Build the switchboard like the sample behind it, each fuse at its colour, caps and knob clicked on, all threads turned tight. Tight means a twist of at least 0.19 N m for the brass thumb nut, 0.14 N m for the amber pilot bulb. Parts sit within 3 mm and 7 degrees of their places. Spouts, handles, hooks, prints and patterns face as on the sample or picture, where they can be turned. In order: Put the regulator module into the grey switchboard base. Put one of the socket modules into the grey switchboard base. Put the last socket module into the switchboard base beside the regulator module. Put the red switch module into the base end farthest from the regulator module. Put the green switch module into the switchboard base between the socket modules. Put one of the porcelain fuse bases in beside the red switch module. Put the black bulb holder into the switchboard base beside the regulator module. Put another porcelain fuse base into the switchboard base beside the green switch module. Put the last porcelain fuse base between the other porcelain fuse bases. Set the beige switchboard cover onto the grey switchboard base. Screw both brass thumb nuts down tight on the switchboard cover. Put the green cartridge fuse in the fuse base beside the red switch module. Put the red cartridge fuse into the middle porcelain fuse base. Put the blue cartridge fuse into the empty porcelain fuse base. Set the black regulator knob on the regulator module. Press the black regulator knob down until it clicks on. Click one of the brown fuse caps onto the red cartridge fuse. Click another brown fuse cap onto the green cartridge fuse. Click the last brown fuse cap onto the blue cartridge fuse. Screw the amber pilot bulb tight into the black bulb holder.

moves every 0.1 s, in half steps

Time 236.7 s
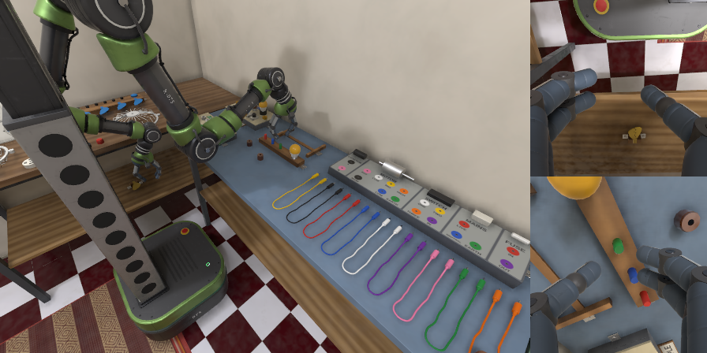C541 R516631470492600497406492467032t500475645i512524646m488524646e445600406 L359693474500600500416500446040t500529645i512472647m488472646e311589443

R499546498e514550514 L499548498e508562503
R499534498e514538514 L499534498e507550502
hold
L499510498
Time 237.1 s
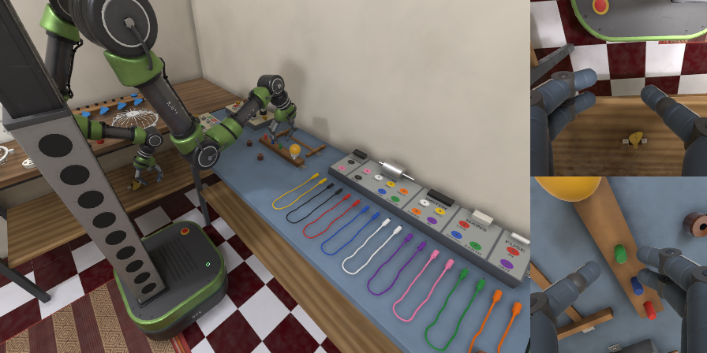C541 R516636470492600497406492467032t500475645i512524646m488524646e445607406 L359697474500600500416500446040t500529645i512472647m488472646e311596442

hold
hold
hold
hold
R497514499t500505500i500496500m500496500
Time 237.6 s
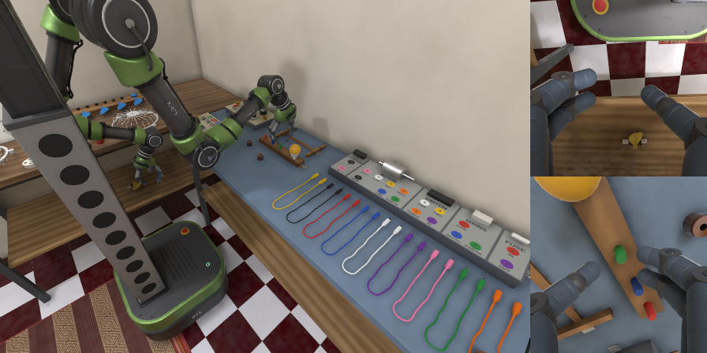C541 R516636470492600497406492467032t500475645i512524646m488524646e445607406 L359698474500600500416500446040t500529645i512472647m488472646e311597442

R497526497500498500500
R497536497t500505500i500496500m500496500
R499538496t500505500i500496500m500496500
R499528498t500505500i500496500m500496500
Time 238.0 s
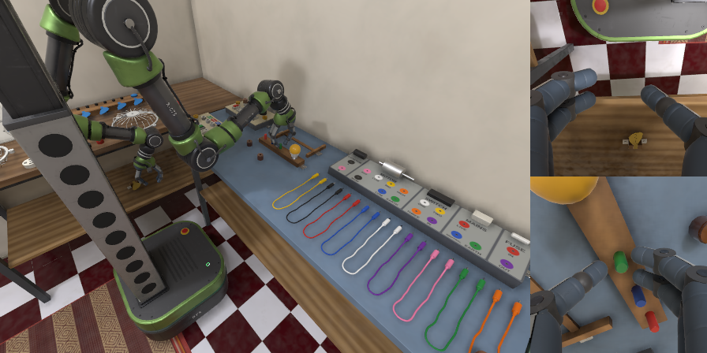C541 R516641470492600497406492466020t500482645i512519646m488519646e444608405 L359698474500600500416500446040t500529645i512472647m488472646e311597442

Rt500505500i500496500m500496500
Rt500505500i500496500m500496500
Rt500505500i500496500m500496500
Rt500505500i500496500m500496500
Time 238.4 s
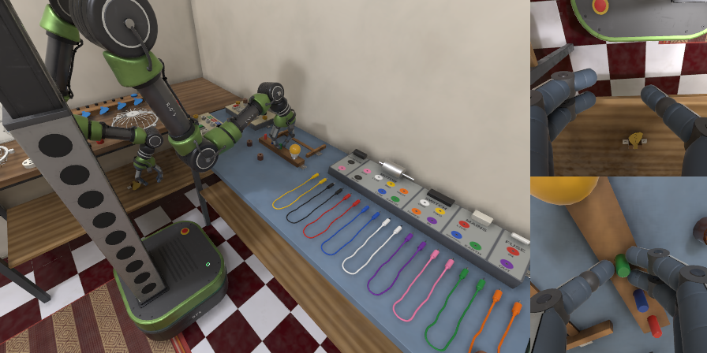C541 R516642470492600497406492466009t500488645i512514646m488515646e444608405 L359698474500600500416500446040t500529645i512472647m488472646e311597442

Rt500505500i500496500m500496500
Rt500505500i500495500m500496500
Rt500505500i500495500m500496500
Rt500500499i500501500m500498500
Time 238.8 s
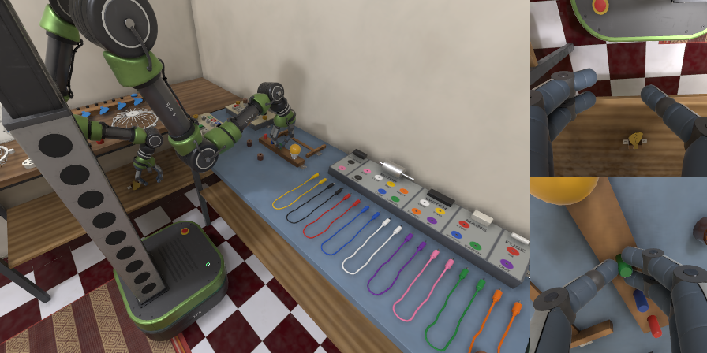C541 R516642470492600497406492466002t500492646i512511647m488512647e444608405 L359698474500600500416500446040t500529645i512472647m488472646e311597442

Rt500504498i500498499m500498499
Rt500506497i500496498m500497498
Rt500505498
Ri500497499m500498499
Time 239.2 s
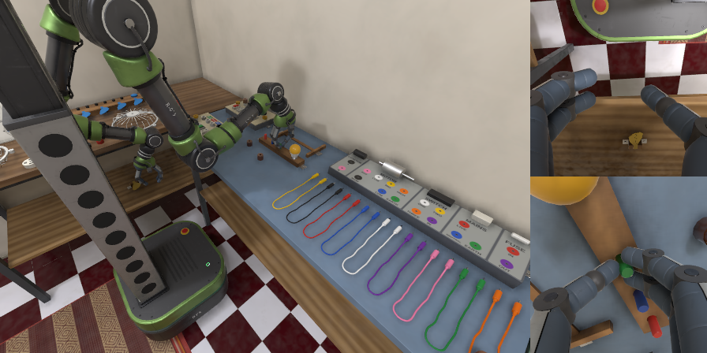C541 R516642470492600497406492466001t500493645i512511646m488511646e444608405 L359698474500600500416500446040t500529645i512472647m488472646e311597442

Rt500503499
hold
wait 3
R498500501
hold
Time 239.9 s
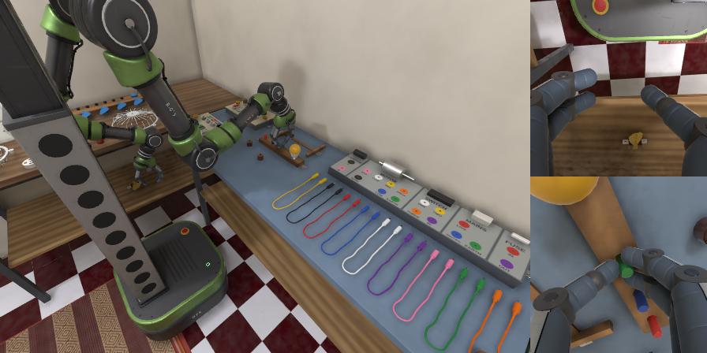C541 R516642470492600497406492466001t500493645i512511646m488511646e444608405 L359698474500600500416500446040t500529645i512472647m488472646e311597442

hold
hold
R499486498
R497470499
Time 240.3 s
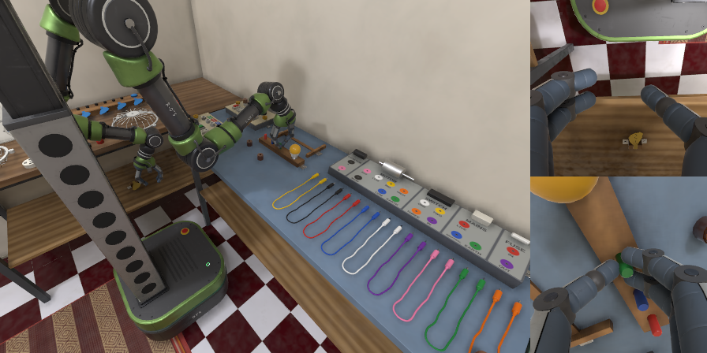C541 R516641470492600497406492466001t500493645i512511646m488512646e444608405 L359698474500600500416500446040t500529645i512472647m488472646e311597442

R486452508
R469444519
R434446541500498500500
R402456562
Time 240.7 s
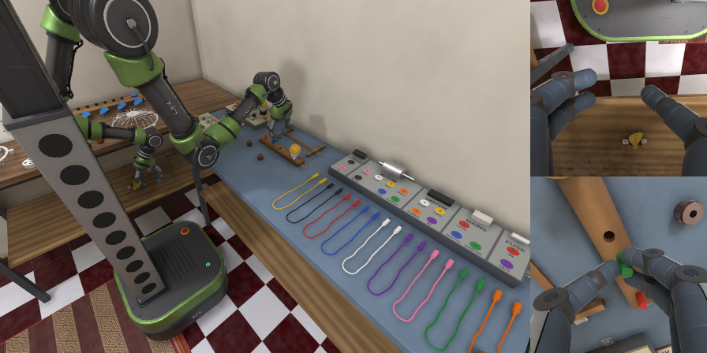C541 R511633474493600497406492466001t500493645i512511646m488512646e444607407 L359698474500600500416500446040t500529645i512472647m488472646e311597442

R375470577500496500500
R364480585
R358488588500496500500
R357490590501496502500
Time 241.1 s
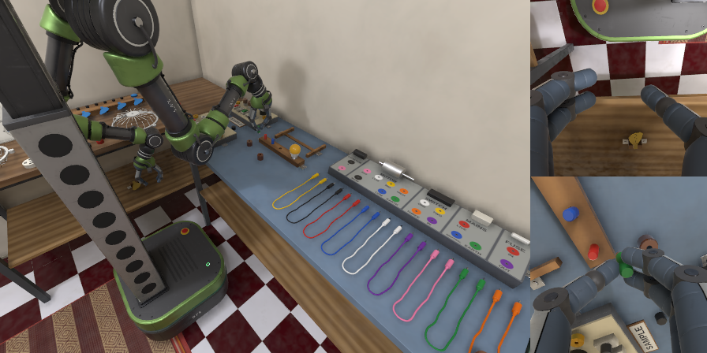C541 R490629487493600497407493464001t500493645i512511646m488512646e439607411 L359698474500600500416500446040t500529645i512472647m488472646e311597442

R357492590501496502500 L499502498
R357492590501496502500t500504498i500497499m500497499
R359492589501496502500
R359492589500496500500m500498499
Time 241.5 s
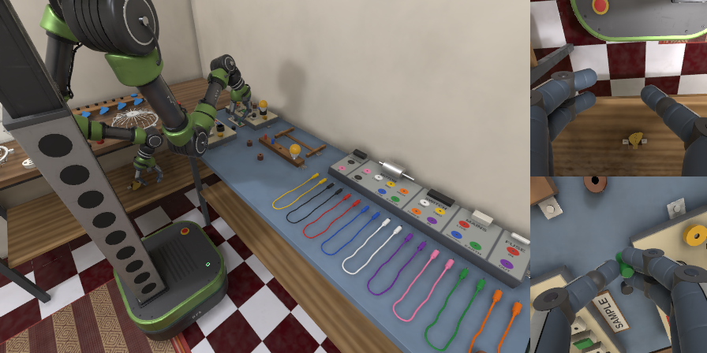C541 R468628502493600497408492462001t500493645i512511646m488512646e434606418 L359698474500600500416500446040t500529645i512472647m488472646e311597442

R357492590500496500500t500503499
R356492588500496500500
R356492588501496502500m500497499
R358492588501496502500
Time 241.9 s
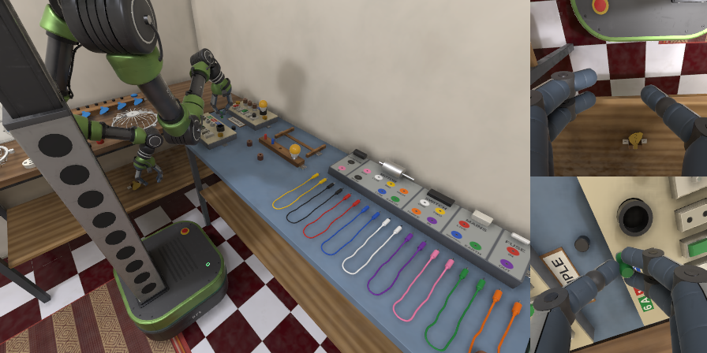C541 R446627516493600496409492460001t500493645i512511646m488512646e428602428 L359698474500600500416500446040t500529645i512472647m488472646e311597442

R362492586503496501500
R369494581
R389496569t500504498
R416498550501498502500m500496499
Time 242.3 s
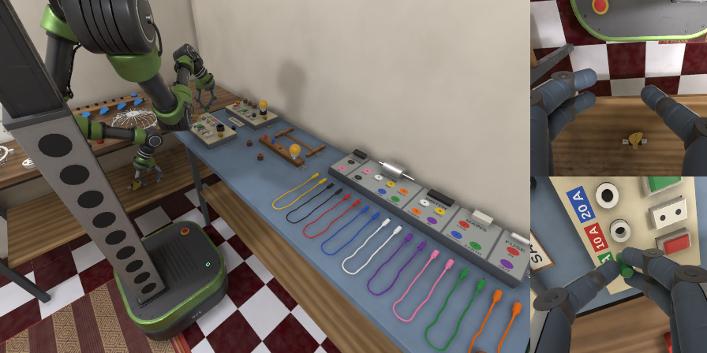C541 R426626529493600497409492459001t500493645i512511646m488512646e420595439 L359698474500600500416500446040t500529645i512472647m488472646e311597442

R449506529t500505498i500496499
R475512512t500503499i500498499m500498499
R492516501
R497514499
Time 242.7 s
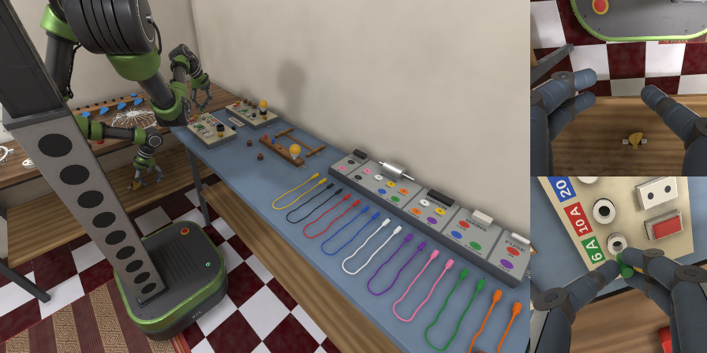C541 R422627532492600496410492458001t500493645i512511646m488512646e418592442 L359698474500600500416500446040t500529645i512472647m488472646e311597442

R499512496
hold
hold
hold
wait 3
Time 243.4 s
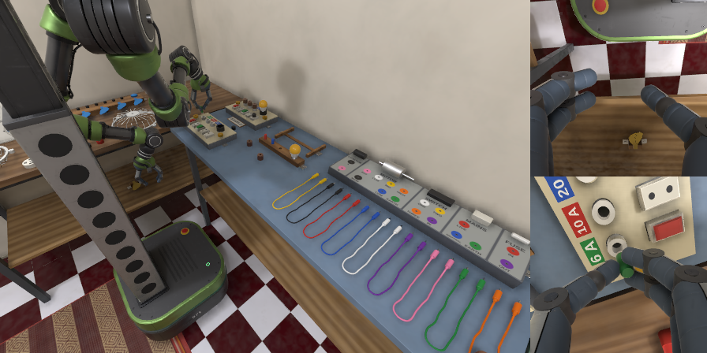C541 R422628532492600497410492458001t500493645i512511646m488512646e418593442 L359698474500600500416500446040t500529645i512472647m488472646e311597442

R500500496
hold
R502500495
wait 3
R502510499499500503500
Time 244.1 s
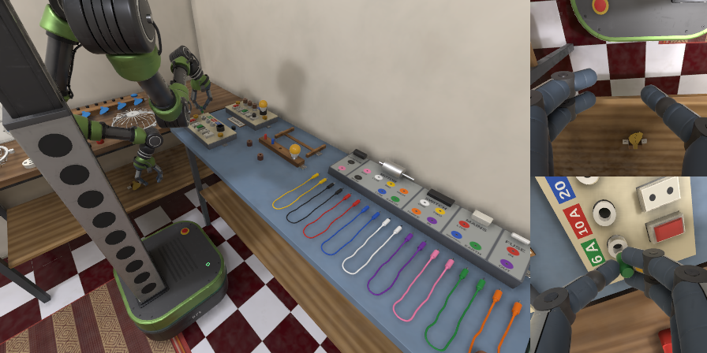C541 R422628532492600497410492458001t500493645i512511646m488512646e418593442 L359698474500600500416500446040t500529645i512472647m488472646e311597442

R504518500498500507500
R506526500
R506528498
R503530497499500503500
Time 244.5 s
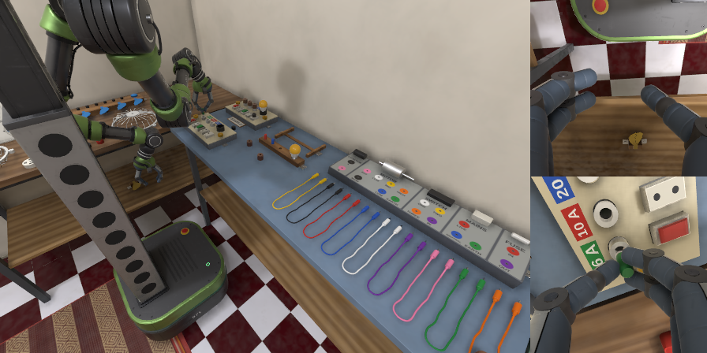C541 R423632532489599496410488458001t500493645i512511646m488512646e419593442 L359698474500600500416500446040t500529645i512472647m488472646e311597442

R500530496
R499530496
R499528496
hold
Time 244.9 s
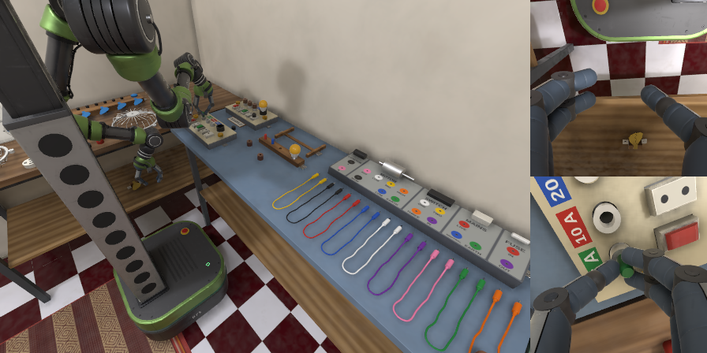C541 R423636532489599495410488458001t500493645i512511646m488512646e419593441 L359698474500600500416500446040t500529645i512472647m488472646e311597442

hold
hold
hold
hold
Rt500501499i500498499m500498500
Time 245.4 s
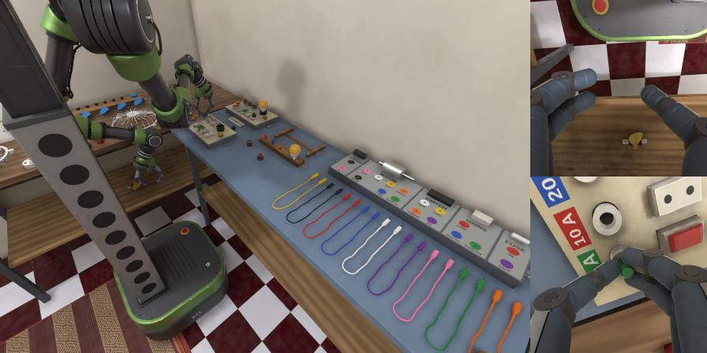C541 R423637532489599495410488458001t500493645i512511646m488512646e419594441 L359698474500600500416500446040t500529645i512472647m488472646e311597442

Rt500495500i500503500m500502500
Rt500488500i500507500m500506500
Rt500487500i500509500m500508500
Rt500491501i500508501m500508501
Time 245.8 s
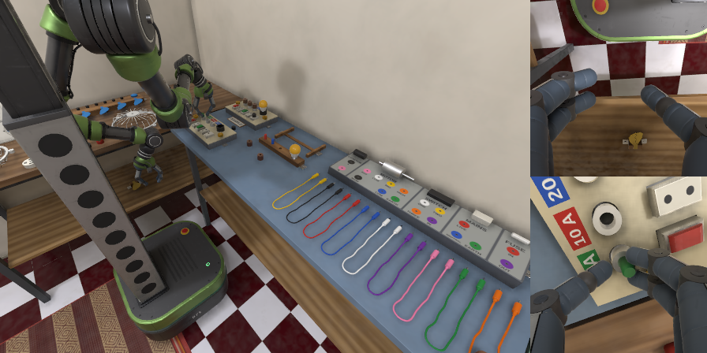C541 R423637532489599495410488458016t500483645i512516646m488516646e419594441 L359698474500600500416500446040t500529645i512472647m488472646e311597442

hold
Ri500501500m500501500
Rt500499500
hold
